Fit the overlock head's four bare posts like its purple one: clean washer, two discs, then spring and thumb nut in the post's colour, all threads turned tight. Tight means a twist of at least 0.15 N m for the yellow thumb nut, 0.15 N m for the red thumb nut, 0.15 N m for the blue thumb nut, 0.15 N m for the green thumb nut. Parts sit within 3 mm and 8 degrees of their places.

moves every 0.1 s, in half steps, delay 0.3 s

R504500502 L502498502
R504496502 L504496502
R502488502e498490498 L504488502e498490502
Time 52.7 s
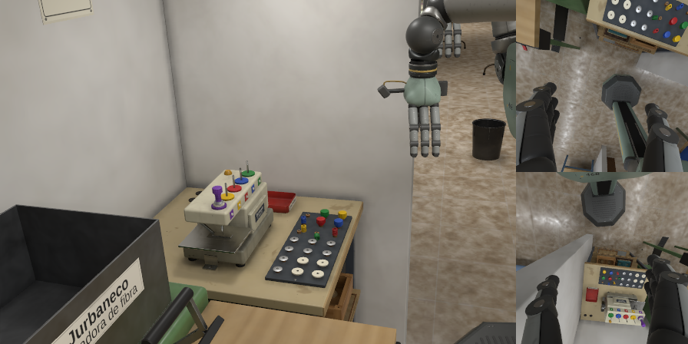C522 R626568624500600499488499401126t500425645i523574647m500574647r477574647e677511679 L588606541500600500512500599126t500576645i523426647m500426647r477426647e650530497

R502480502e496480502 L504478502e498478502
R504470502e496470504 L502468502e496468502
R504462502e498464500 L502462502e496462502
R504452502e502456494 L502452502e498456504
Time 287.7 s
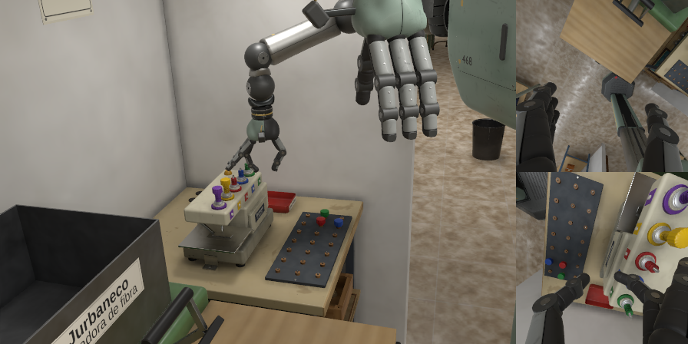C522 R501644609498600500401498487035t500473645i523603629m500526646r477599632e568544629 L537547406501600500484500599126t500576645i523426647m500426647r477426647e608471380

R565552528498440500500
R565552528498440500500
R567552528500440500500
R564550526500440500500
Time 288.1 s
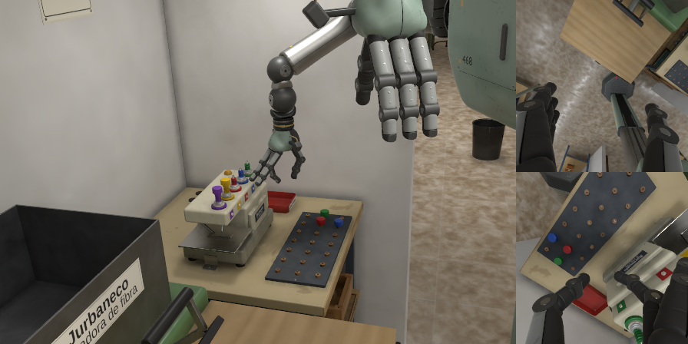C522 R515656615498600500416499445035t500473645i523603629m500526646r477599632e577544633 L537547406501600500484500599126t500576645i523426647m500426647r477426647e608471380

R562554527500440500500
R558558523498440500500
R546560517498440500500
R529556511498444502500
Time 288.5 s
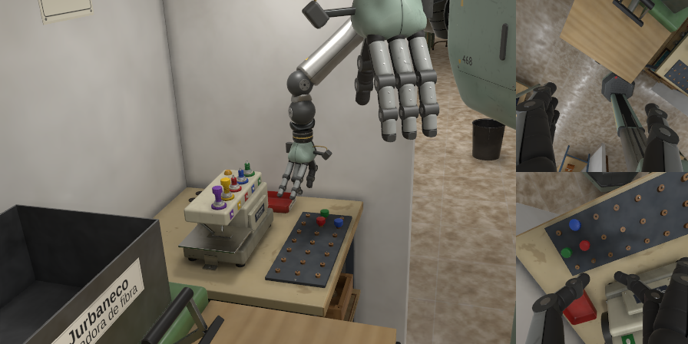C522 R529667622499600499449499414035t500473645i523603629m500526646r477599632e582544635 L537547406501600500484500599126t500576645i523426647m500426647r477426647e608471380

R515544503500458502500
R506530501500472502500
R502516498500486500500
R502508498
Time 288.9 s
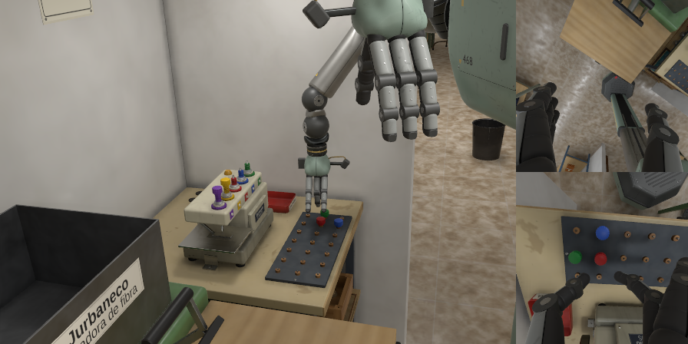C522 R537681625500600498490498401035t500473645i523603629m500526646r477599632e580548634 L537547406501600500484500599126t500576645i523426647m500426647r477426647e608471380

hold
R504500499
hold
hold
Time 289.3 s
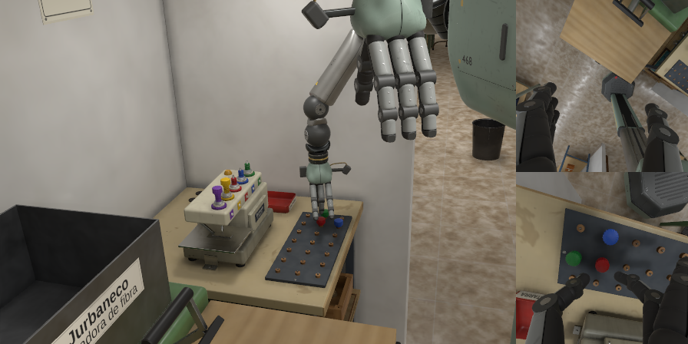C522 R537684625500600498499498400035t500473645i523603629m500526646r477599632e579550633 L537547406501600500484500599126t500576645i523426647m500426647r477426647e608471380

R502510498
R503522495
R505528495
R504526497
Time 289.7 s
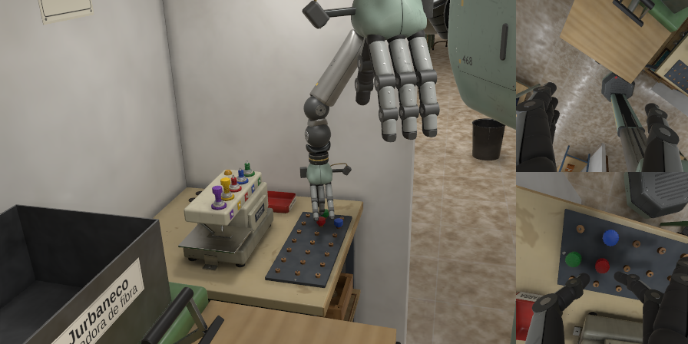C522 R538685625500600498499498400035t500473645i523603629m500526646r477599632e578551633 L537547406501600500484500599126t500576645i523426647m500426647r477426647e608471380

R504522499e484514491
R502516498t500501500m500499500r500504497e482510491
R500510498t500505500m500496500
R502506500
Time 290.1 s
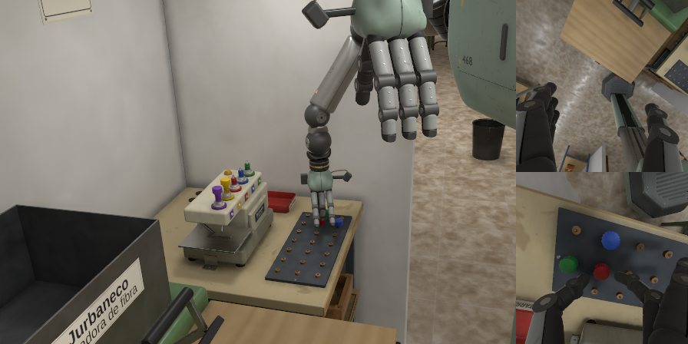C522 R538691625500600498499498400035t500473645i523603629m500526646r477599632e575554631 L537547406501600500484500599126t500576645i523426647m500426647r477426647e608471380

Rm500496500
Rt500505500m500496500
R502498498t500505500m500496500
Rm500496500
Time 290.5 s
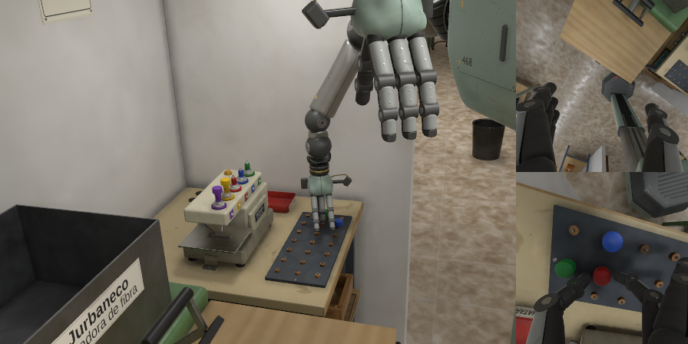C522 R538694625500600498499498400029t500476645i523603629m500523646r477602630e574555630 L537547406501600500484500599126t500576645i523426647m500426647r477426647e608471380

Rt500499500m500500501
Rt500505498i500499501m500491497r500498502
Rt500511496i500496504m500482493r500495504
R502494500t500516494i500492506m500476490r500494505
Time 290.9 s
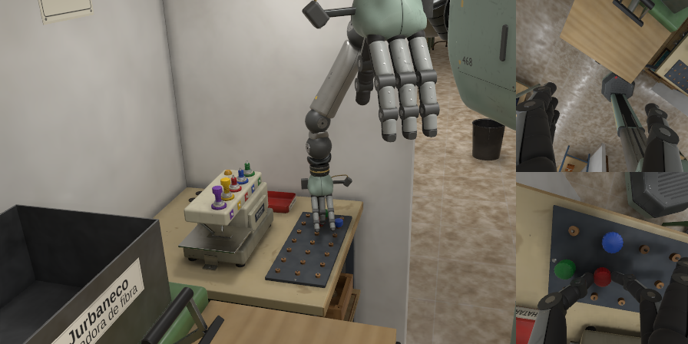C522 R538694625500600498499498400023t500479645i523603629m500520647r477603629e574555630 L537547406501600500484500599126t500576645i523426647m500426647r477426647e608471380

R502490500i500492506m500478491r500494505
R502484500t500516494i500494505m500478491r500494505
R502478498500498502500i500493505r500494505
R500466498500488502500r500493505
R498456498500476500500i500493504
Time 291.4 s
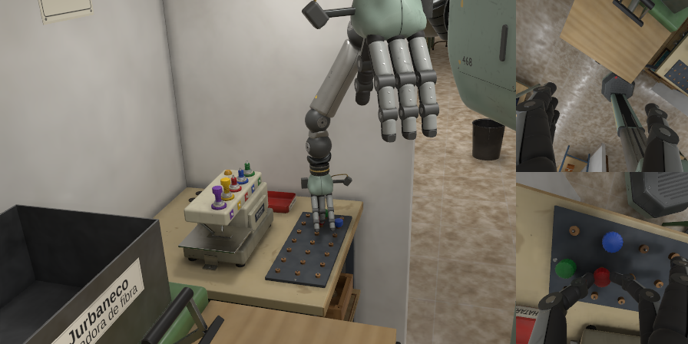C522 R538693625500600498499498400019t500480644i523595635m500518646r477597634e575554631 L537547406501600500484500599126t500576645i523426647m500426647r477426647e608471380

R487440494500464500500i500494504
R472430491500458500500i500494504r500497502
R457430488502456500500i500494503r500497502
R450432485502454500500i500498501
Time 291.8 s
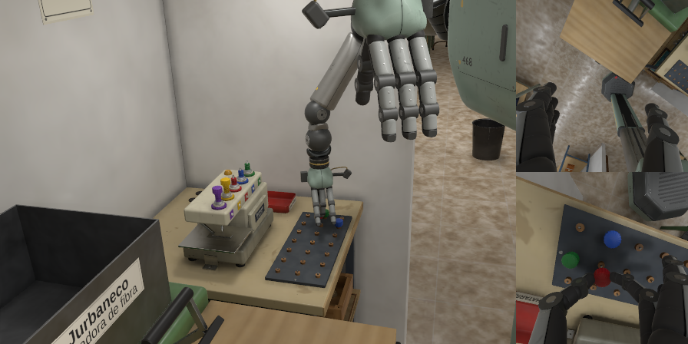C522 R537685625500600498512498401019t500481644i523588640m500518646r477589640e579549633 L537547406501600500484500599126t500576645i523426647m500426647r477426647e608471380

R446434484500454500500
R446434486500454500500i500498501
R448434486500456500500
R450434485500456500500
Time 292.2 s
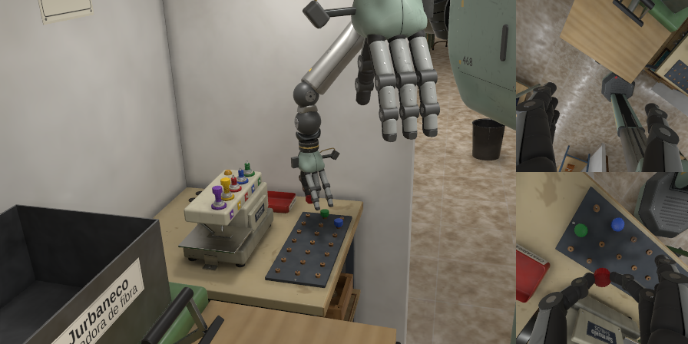C522 R528670622500600499545499410019t500481644i523583643m500518646r477587642e579545634 L537547406501600500484500599126t500576645i523426647m500426647r477426647e608471380

R448434484502456500500
R448434484502454500500
R446436484500454500500
R444436484500456500500
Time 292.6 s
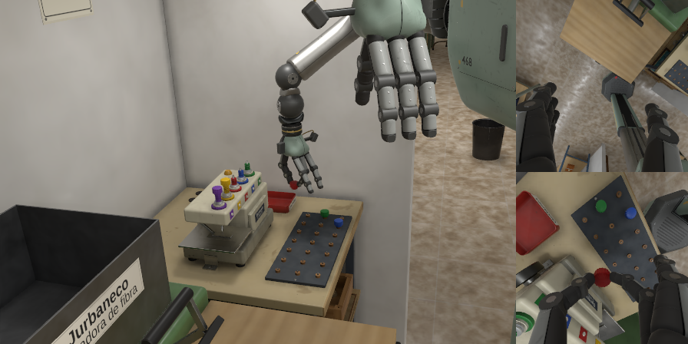C522 R516656619500600499572499431019t500481644i523581644m500518646r477586642e575543633 L537547406501600500484500599126t500576645i523426647m500426647r477426647e608471380

R442440483502456500500e453486477
R437448482502454500500e445484470
R431456479500454500500
R428466477500456498500
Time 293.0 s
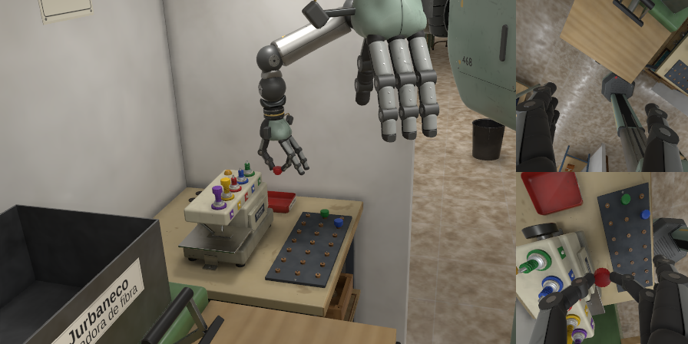C522 R503642616500600499591499459019t500481644i523581644m500518646r477586642e567541629 L537547406501600500484500599126t500576645i523426647m500426647r477426647e608471380

R424476476500456500500e420486446
R426488478500456500500e427486437
R440494483502464500500e436492441
R461498487502476500500 Le496500501
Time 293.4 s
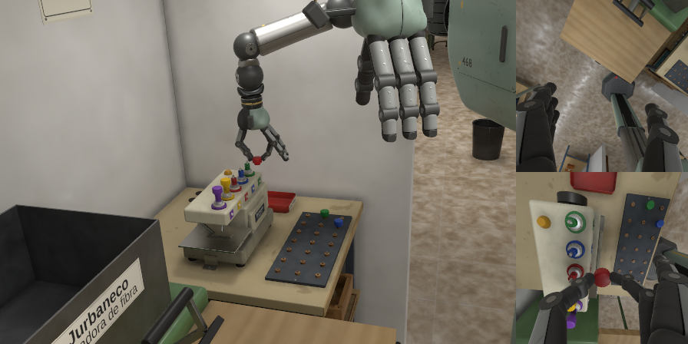C522 R488634612502600499600498492019t500481644i523581644m500518646r477586642e553538620 L537547406501600500484500599126t500576645i523426647m500426647r477426647e609471380

R478496492500488502500e473504475
R489498496
R500502498
R500496498
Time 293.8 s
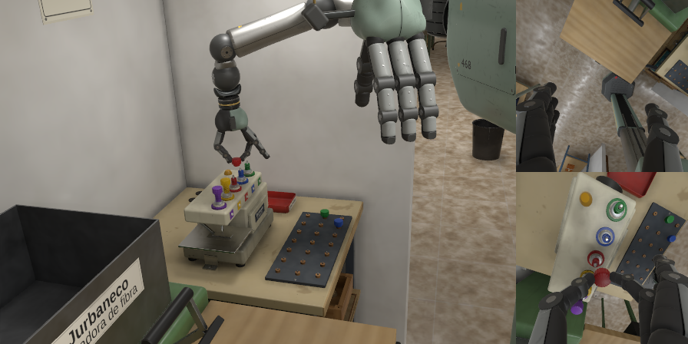C522 R475633609502600500599498516019t500481644i523580644m500518646r477586642e543537611 L536547406501600500484500599126t500576645i523426647m500426647r477426647e609471380

hold
hold
hold
hold
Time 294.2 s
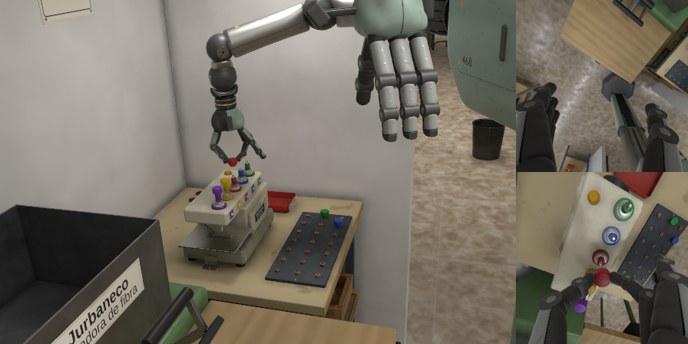C522 R474633609501600500599499517019t500481644i523580644m500518646r477586642e542537610 L537547406501600500484500599126t500576645i523426647m500426647r477426647e609471380

hold
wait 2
R502520500
R500538502
R500534502
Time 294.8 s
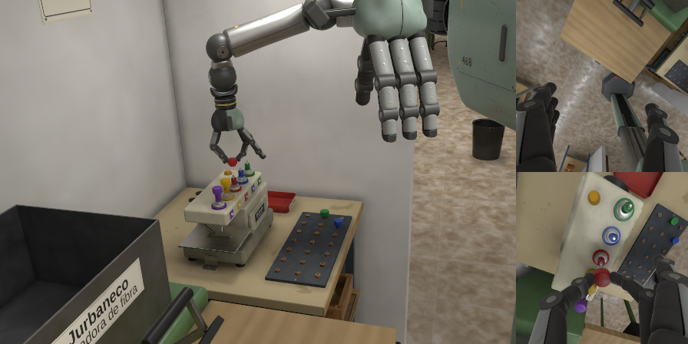C522 R474633608501600500599499516019t500481644i523580644m500518646r477586642e543537610 L537547406501600500484500599126t500576645i523426647m500426647r477426647e609471380

R502518500
R504510497
R504506497
R504504497
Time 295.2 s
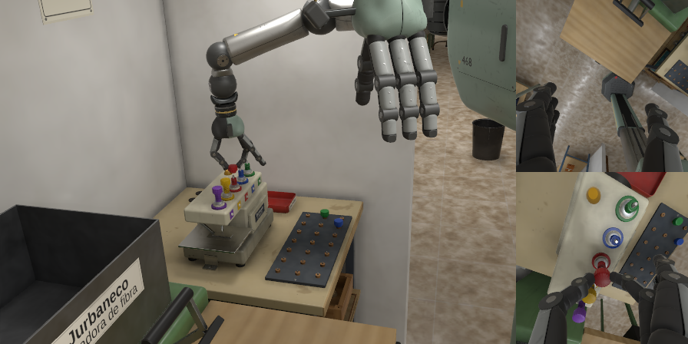C522 R474640609502600500599498516019t500481644i523580644m500518646r477586642e541541608 L537547406501600500484500599126t500576645i523426647m500426647r477426647e609471380

R504504499
hold
R502500500
hold
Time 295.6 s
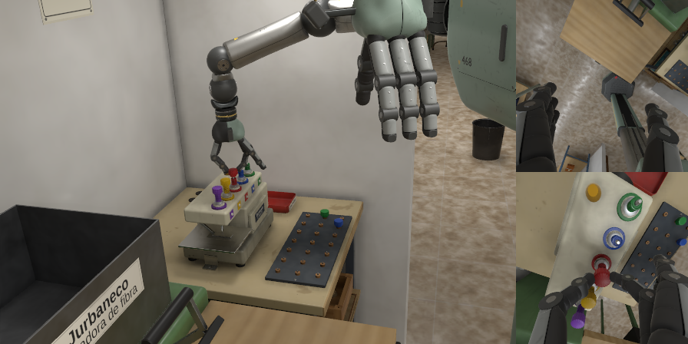C522 R474642609501600500599499516019t500481644i523580644m500518646r477586642e541542608 L537547406501600500484500599126t500576645i523426647m500426647r477426647e609471380

hold
R504498499500528500500
R504498499500558500500
R506500499500582500500
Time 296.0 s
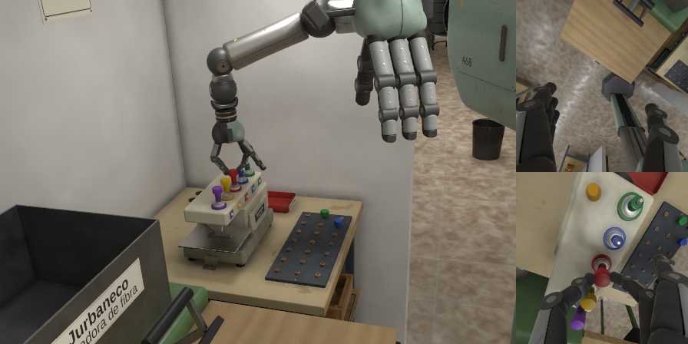C522 R474642609501600500599499516019t500481644i523580644m500518646r477586642e541542608 L537547406501600500484500599126t500576645i523426647m500426647r477426647e609471380

R506500499500600500500
R506498499500606500500
R506500499500608500500
R506500497500606500500
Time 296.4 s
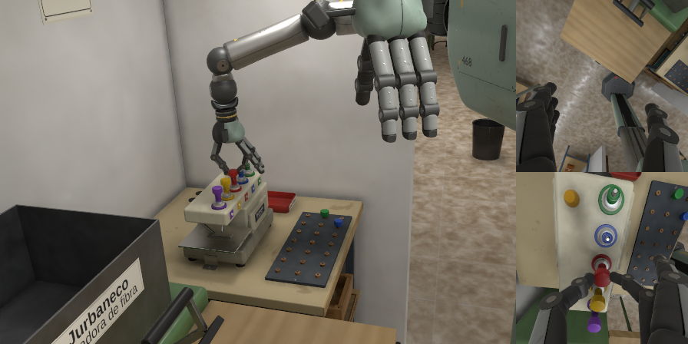C522 R474642609501600499595498469019t500481644i523580644m500518646r477586642e542544608 L537547406501600500484500599126t500576645i523426647m500426647r477426647e609471380

R506498497500608500500e502506502
R504500497500610500500e500496500
R504500497500606500500
R504500497500606500500
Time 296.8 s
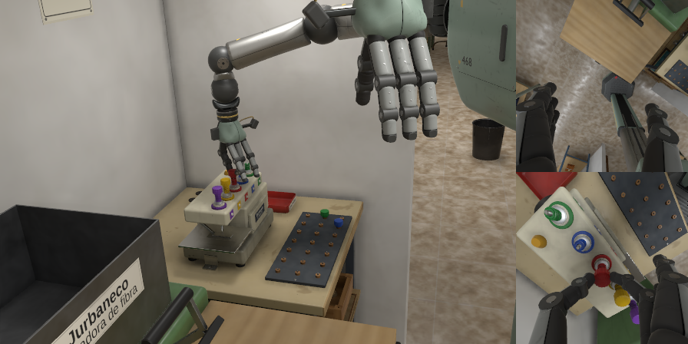C522 R474642609500600498543498410019t500481644i523580644m500518646r477586642e544547610 L537547406501600500484500599126t500576645i523426647m500426647r477426647e609471380

R504500497500608500500
R504500497500608500500e498502500
R502500498500608500500
R502500498502608500500
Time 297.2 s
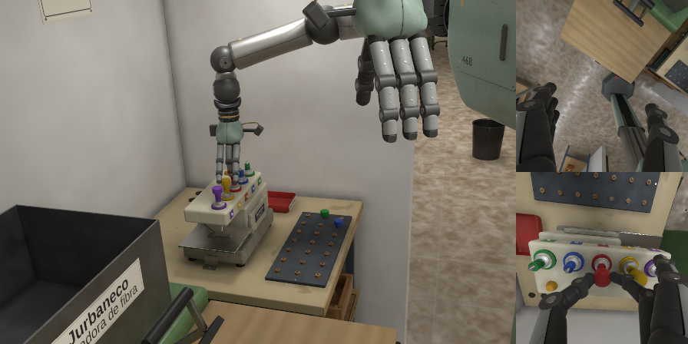C522 R475642608499600498463497407019t500481644i523580644m500518646r477586642e545548611 L537547406501600500484500599126t500576645i523426647m500426647r477426647e609471380

R502500498500606500500
R502500498500608500500
R502500500500608500500
R502500500500608500500
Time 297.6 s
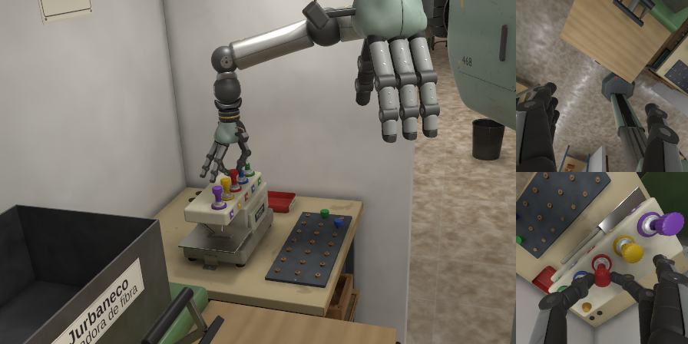C522 R474642608498600499407498463019t500481644i523581644m500518646r477586642e546550612 L537547406501600500484500599126t500576645i523426647m500426647r477426647e609471380

R502500500500606500500e492508489
R502500500500608500500
R502500500500604500500t500511496m500483493
R504500499500580500500t500504499m500494498
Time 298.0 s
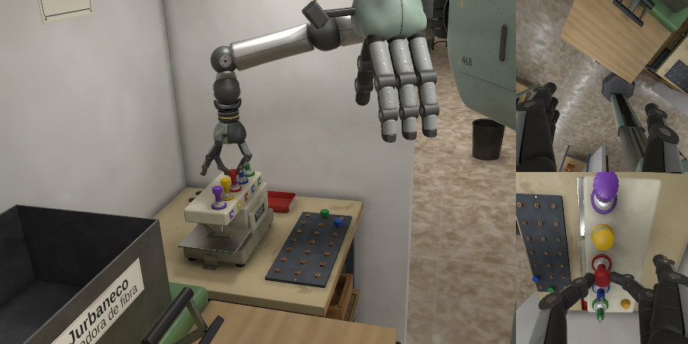C522 R474642608497600501409497542019t500481644i523580644m500518646r477586642e545552611 L537547406501600500484500599126t500576645i523426647m500426647r477426647e609471380

R504500499500546500500t500499500m500500501
R504500499500492500500m500501500
R506500499500442500500t500499500
R506500499500412500500t500499500
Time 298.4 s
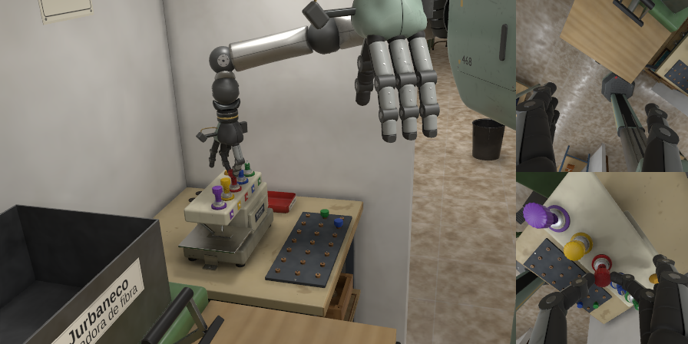C522 R473642608498600502454498589020t500481644i523580644m500519646r477586642e545554610 L537547406501600500484500599126t500576645i523426647m500426647r477426647e609471380

R504498497500398500500t500497500m500502500
R504496497500394500500t500495500m500503500e494482499
R504496497500392500500t500496500
R504496499500394500500i500504498r500503498
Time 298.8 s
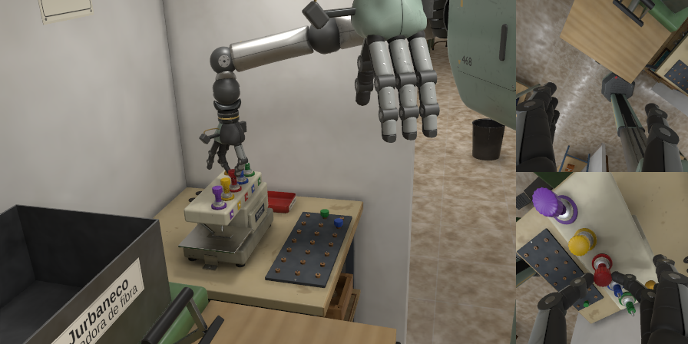C522 R474642608498600501420498561024t500479645i523580644m500521646r477586642e546553611 L537547406501600500484500599126t500576645i523426647m500426647r477426647e609471380

R506496501500394500500i500513492r500509494
R506496501500394500500t500499500i500514492r500512491
R504498501500394500500i500513492r500511491
R502498502500392500500i500511492r500508493
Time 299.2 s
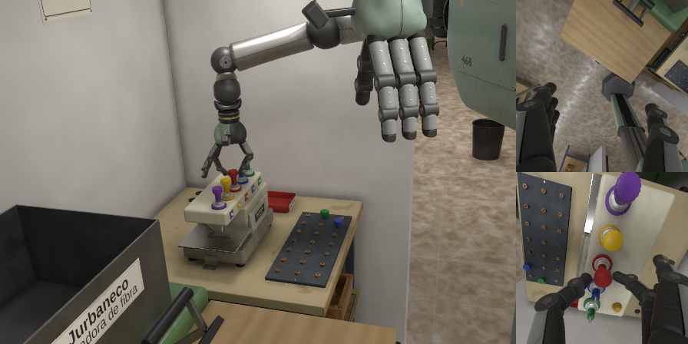C522 R474642608498600500401498484031t500475645i523582644m500524647r477587641e545550612 L537547406501600500484500599126t500576645i523426647m500426647r477426647e609471380

R502498500500392500500r500508494
R502496500500392500500r500506495
R504496501500394500500i500504496r500506495e488484490
R502496502500394500500
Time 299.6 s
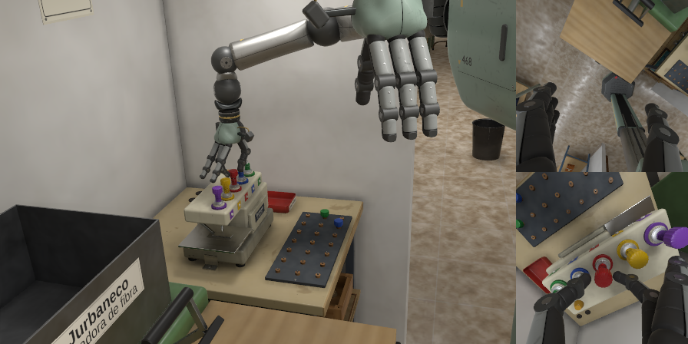C522 R475642608499600498443498418032t500474645i523598634m500524647r477596635e545548611 L537547406501600500484500599126t500576645i523426647m500426647r477426647e609471380

R502498500500394500500r500501499
R502498500500394500500i500504496
R500496500500392500500i500504496
R500498500500394500500r500502498
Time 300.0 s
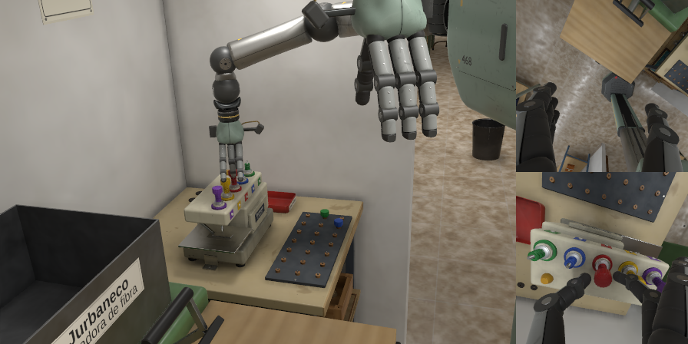C522 R474642609500600498519498402032t500474645i523600632m500524647r477603629e543544610 L537547406501600500484500599126t500576645i523426647m500426647r477426647e609471380

R500498500500394500500
R502498500500392500500e485480487
R500496498500394500500
R502496498500394500500
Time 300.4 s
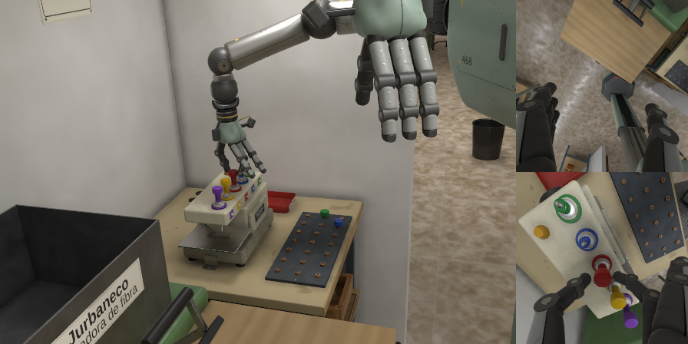C522 R474642609501600499584498446032t500474645i523599632m500524647r477601631e541542608 L537547406501600500484500599126t500576645i523426647m500426647r477426647e609471380

R502496498500394500500
R502498498500394500500
R502498498500394500500t500501500i500503497m500498500r500502498e497500494
R502496498500396500500t500505500m500495500
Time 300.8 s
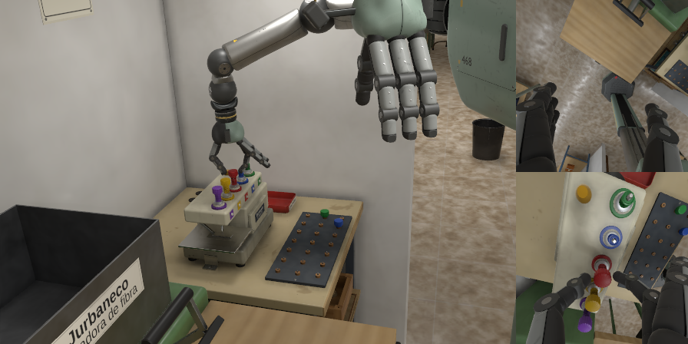C522 R474642609502600500597498524032t500474645i523599632m500524647r477601631e540538606 L537547406501600500484500599126t500576645i523426647m500426647r477426647e609471380

R504498497500398500500
R504496497500416500500m500495500
R504498497500440500500t500505500i500504496m500495500
R504498497500466500500t500499500m500495500
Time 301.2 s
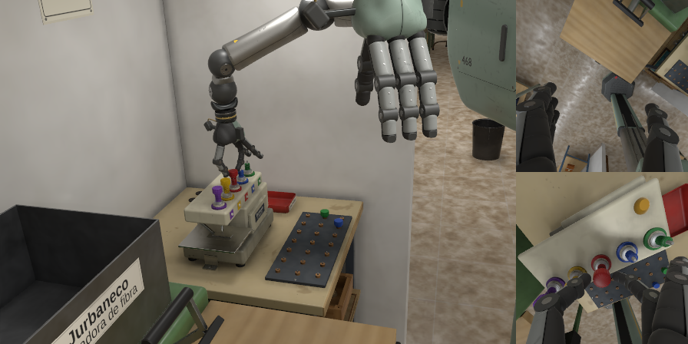C522 R473642609501600502551498586027t500476645i523599633m500522647r477601631e540536606 L537547406501600500484500599126t500576645i523426647m500426647r477426647e609471380

Rt500502500m500496499r500502498
Rt500508497i500502498m500487495r500499500
Rt500515495i500499501m500479491r500497503
R504498499500506500500t500517493i500496503m500477489r500494504
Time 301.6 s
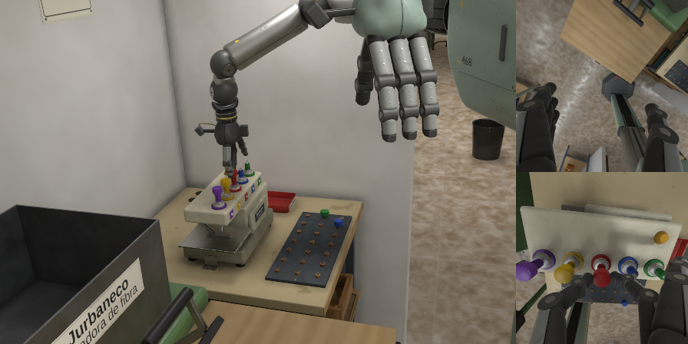C522 R473642608500600502515498599023t500478645i523598633m500519647r477600631e540534606 L537547406501600500484500599126t500576645i523426647m500426647r477426647e609471380

R504498499500528500500i500495504m500477490r500494504
R504498499500556500500t500516494i500494504r500494504
R504498501500580500500i500494504r500493504
R504498501500598502500r500493504
